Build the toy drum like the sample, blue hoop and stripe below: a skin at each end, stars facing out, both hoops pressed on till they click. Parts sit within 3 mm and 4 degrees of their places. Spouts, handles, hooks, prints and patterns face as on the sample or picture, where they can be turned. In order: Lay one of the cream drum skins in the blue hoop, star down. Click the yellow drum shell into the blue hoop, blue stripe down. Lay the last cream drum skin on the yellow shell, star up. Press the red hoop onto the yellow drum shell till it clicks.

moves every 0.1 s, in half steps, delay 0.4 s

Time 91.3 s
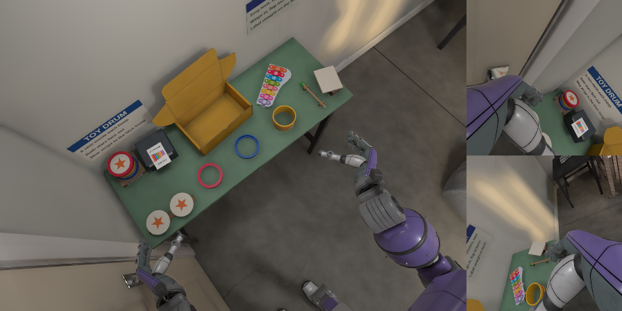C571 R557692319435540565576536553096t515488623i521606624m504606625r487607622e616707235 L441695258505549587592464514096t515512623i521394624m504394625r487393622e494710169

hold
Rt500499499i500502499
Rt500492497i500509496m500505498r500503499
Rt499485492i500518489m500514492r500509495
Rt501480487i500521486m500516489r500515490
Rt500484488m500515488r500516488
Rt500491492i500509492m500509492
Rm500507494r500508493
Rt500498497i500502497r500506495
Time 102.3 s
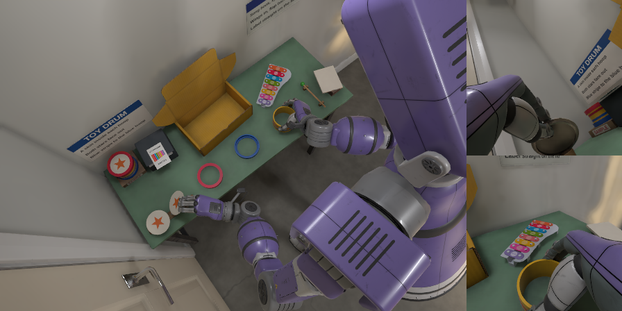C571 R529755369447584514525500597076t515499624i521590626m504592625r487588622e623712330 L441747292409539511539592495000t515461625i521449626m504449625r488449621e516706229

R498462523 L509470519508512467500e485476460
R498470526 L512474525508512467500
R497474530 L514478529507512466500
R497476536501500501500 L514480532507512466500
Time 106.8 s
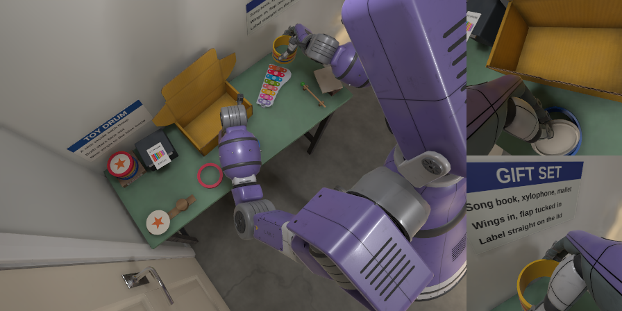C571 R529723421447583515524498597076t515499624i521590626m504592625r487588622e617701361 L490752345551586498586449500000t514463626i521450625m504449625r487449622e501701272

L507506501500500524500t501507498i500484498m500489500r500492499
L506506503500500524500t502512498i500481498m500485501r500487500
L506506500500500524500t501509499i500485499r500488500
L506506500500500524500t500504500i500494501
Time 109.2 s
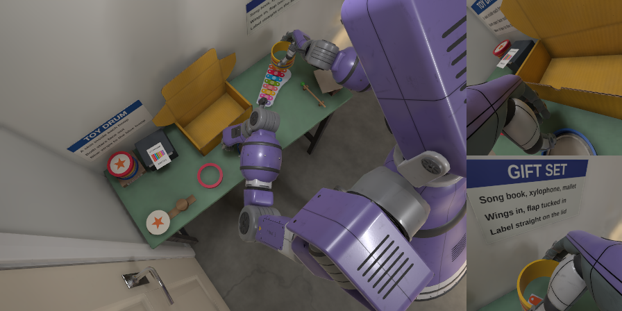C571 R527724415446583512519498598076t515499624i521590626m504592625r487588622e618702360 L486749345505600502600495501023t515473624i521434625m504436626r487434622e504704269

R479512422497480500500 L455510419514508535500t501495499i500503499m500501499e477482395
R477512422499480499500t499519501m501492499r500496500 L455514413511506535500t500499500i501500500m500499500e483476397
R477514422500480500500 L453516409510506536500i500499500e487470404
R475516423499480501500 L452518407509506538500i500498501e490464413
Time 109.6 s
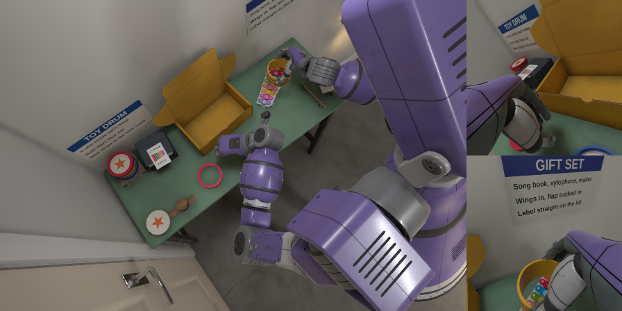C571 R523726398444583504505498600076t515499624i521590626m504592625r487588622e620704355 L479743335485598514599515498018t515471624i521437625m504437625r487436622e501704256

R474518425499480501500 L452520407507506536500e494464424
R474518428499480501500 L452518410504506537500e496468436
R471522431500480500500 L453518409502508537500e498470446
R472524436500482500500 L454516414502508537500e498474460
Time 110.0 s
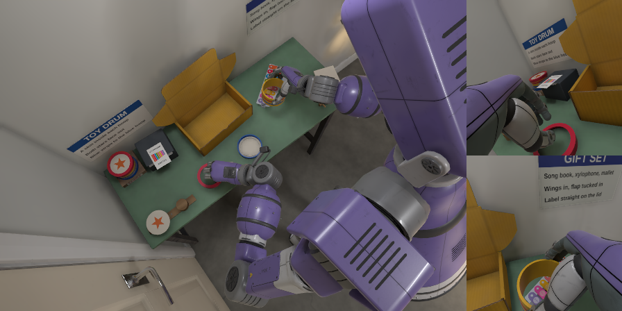C571 R518729381444583495490499600076t515499624i521590626m504592625r487588622e621707350 L468746316461589524591541496017t515469624i521437625m504437625r487436622e496698233

R469526439500482500500 L452516419502508537500e500482473
R469530445500482500500 L454518423502510537500e502492483
R464534448500484500500 L451518426500510538500e504500493
R459540449500484500500 L447522427499510537500e509510505
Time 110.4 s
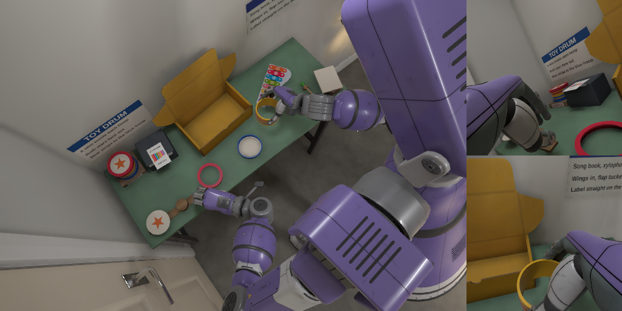C571 R512734365445583487476499597076t515499624i521590626m504592625r487588622e620709346 L457749297440574530576564492018t515469624i521437626m504437625r487436622e495691219

R460540455500484500500 L445526436497508533500e512520519
R461540462500486500500 L449528443497506530500e513530531
R469534475500490500500 L460522458497502521500
R479522484500494500500 L475512474499500513500
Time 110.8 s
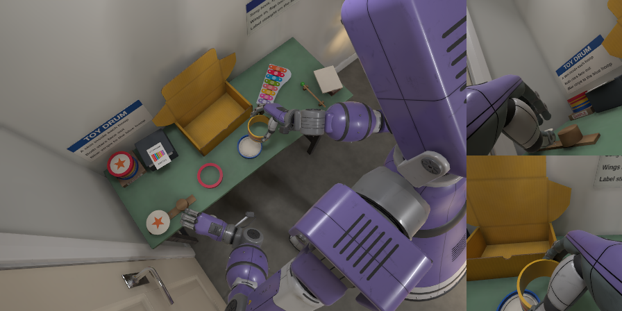C571 R504741352448583480464499593076t515499624i521590626m504591625r487588622e615711342 L446752280424555535554583488018t515469624i521437626m504436625r487436622e495688215

R491508495 L487504488
R499502499 L497502497499500501500
hold
hold
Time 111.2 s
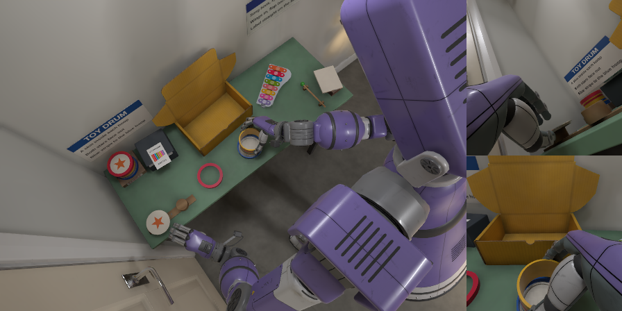C571 R497749345450583476455499589076t515499624i521590626m504592625r487588622e609712340 L436757270417540538537592484018t515469624i521437626m504436625r487436622e498694220

hold
hold
R496506499506500487500t500530500i499484500m501489499r501495500 L483504506
R491510498513500477500t500533499i499483500m501488499r501494500 L467506513
R491508498512500481500t500535498i499481499m501486498 L458506519
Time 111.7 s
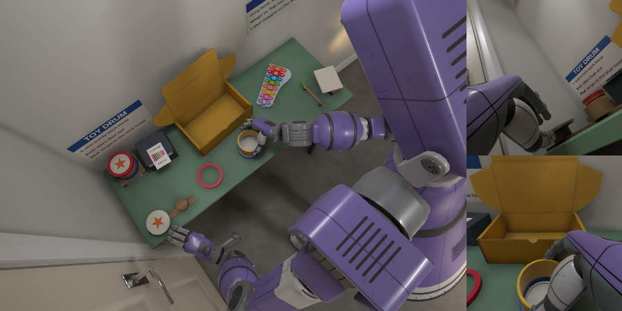C571 R496749345450583476455499589076t515499624i521590626m504591625r487588622e608712339 L435757269416539538535592484018t515469624i521437626m504436625r487436622e498695221

R497508500i499480499 L458504519
R497504497 L470500516
R496504496e493496505 L483498509
R493502496e493496505 L492500503
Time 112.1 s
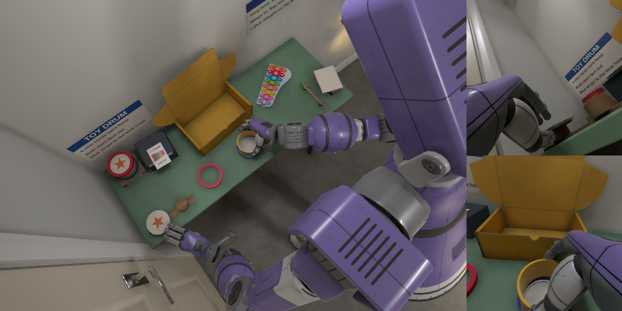C571 R496751344459589480455499589076t515500624i521589626m504591625r487588622e604712339 L430758271416539538535592484018t515469624i521437626m504436625r487436622e498696224

R496504499
R500506500497500503500
R506506503495500509500
R507510504494500513500
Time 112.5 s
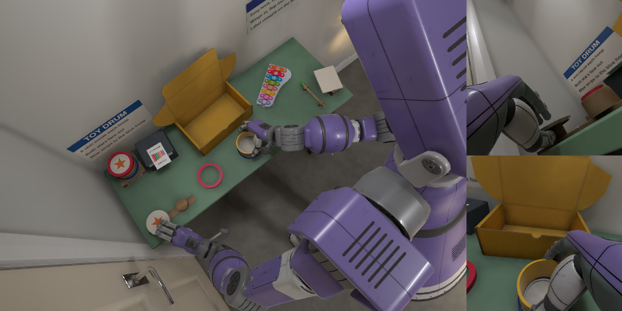C571 R495752344460590482455498589075t515500624i521589626m504591625r487588622e601711339 L424758274416539538535592484018t515469624i521437626m504436625r487436622e497697229

R507514504494500513500
R504520501496500507500
R503528500
R503536500
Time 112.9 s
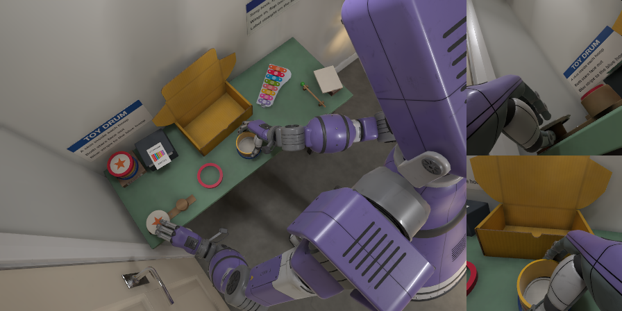C571 R495753344456588479455498589075t515500624i521589626m504591625r487588622e602711339 L424758274416539538535592484018t515469624i521437626m504436625r487436622e497697230

R504540498t499536497i499482499m499488499
R506540500
R506536500
R506522500
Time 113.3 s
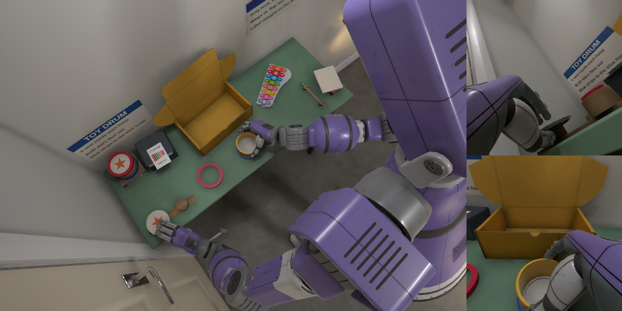C571 R495754344451584477455497589075t519499624i521589626m505591625r488587621e605711338 L424758274416539538535592484018t515469624i521437626m504436625r487436622e497697230

R506508500
R504508498
R503508500
R503510500 L499498501
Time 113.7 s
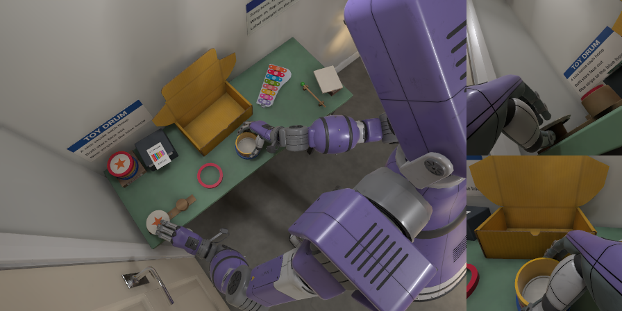C571 R495755344450584478454497589075t522500624i522589625m505591624r488587621e605712338 L425758273416539538535592484018t515469624i521437626m504436625r487436622e497697230

Rt499535498
hold
hold
L499494501t500496501i500506500m500505500r500505500
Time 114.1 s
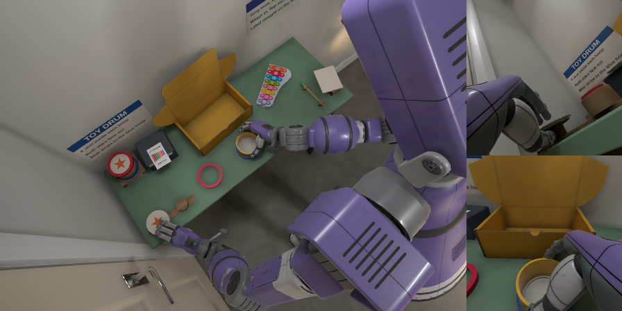C571 R495755344451585478455497589075t519500624i522590625m504591625r487587622e605712338 L424758274416539538535592484018t515469624i521437626m504436625r487436622e497697230

L497488503
L492484503t500496500i500506500m500505500r500506500
L489480503t500494500i500506500m500505500r500506500
L487474505t500492499i500506500m500505500r500506500
Rt500535498r500495500 L487470505t500488499i500506500m500506500r500506500
L489466503t501484498m500505500
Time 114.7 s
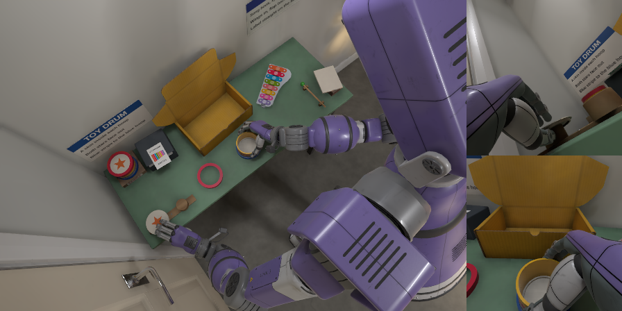C571 R495755344451584478455497589075t520500624i522590625m504591625r487587622e605712338 L424757274416539538536592484012t515467625i521441626m504440625r487440622e496696228

L489466503t501484496i500504498m500502499
L494482503t501485496i500506498m500503499r500503500
Lt501485495i499511496m500504498r500505500
L500500500
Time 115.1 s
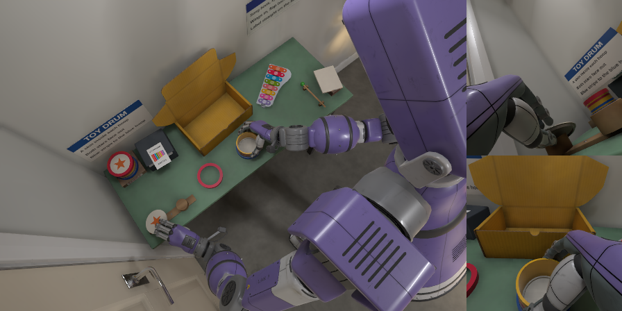C571 R495755344451584478455497589075t520500624i522590625m504591625r487587622e605712338 L424752274417540538536592484011t514473627i521448626m504446626r487447622e494693224

Lr501503499
Rt500527500i499486500m500490500r500496500 L500500500r501503498
R503506500t500509501i500495500m500497500r500499500 L500496500
R503502500t500499500i500501500m500501500r500501500 L500492500
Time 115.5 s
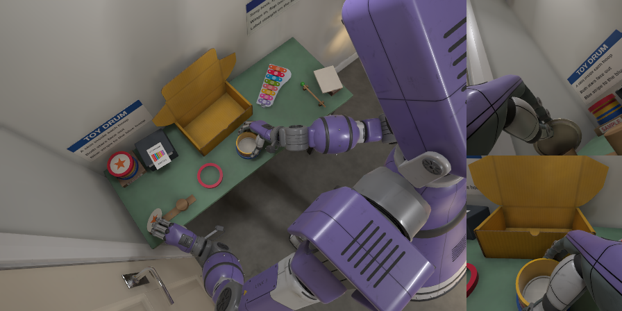C571 R495755344451585478455497589075t520500624i521590625m504591625r487587622e605712338 L422748275416539538536592484000t515462625i522449626m504449625r487450622e492689221

Rt500499500i500501500m500501500r500502500 L500486500
R500502500t500499500i500502500m500502500r500502500 L503478503499502501500
Rt500499500i500502500m500502500r500503500 L509474508500504503500
R500496500t499495500i500507500m500506500r500507500 L516476515500504503500
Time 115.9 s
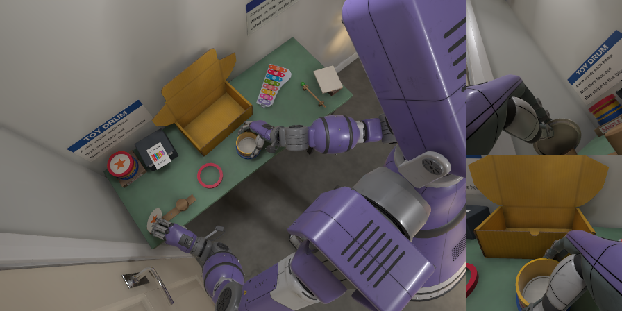C571 R495755344452585478455497589076t520499625i522590625m504592625r487587622e606712338 L422747275416539538535592484000t515462625i521450626m504450625r487452622e492689221

R500476500t497490498i499508500m500511500r500515500e501498511 L525480523500506503500
R500452503t496487496i499514497m500514499r501515498e501496517 L535484530499508504500
R505428513499502501500t496492497r501512498e502494521 L548486539499510504500
R508416527500504503500e504492525 L559486548499510504500
